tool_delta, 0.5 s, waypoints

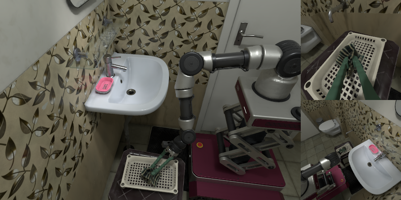R 15 911 447, -64 66 -39, -51 1 86, 6. Camera 1501, 0 68 73, 100 0 0

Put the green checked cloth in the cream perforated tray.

R495500503500500500543
